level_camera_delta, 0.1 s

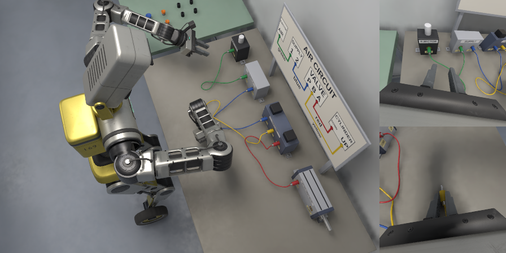R 60 1346 479, 34 69 -63, -88 0 -48, 14. L 26 1225 908, 80 60 -1, -1 0 -100, 30. Base. Camera 1364, -3 91 40, 100 4 0

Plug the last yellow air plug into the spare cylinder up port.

R500494499500499500486 B500500500
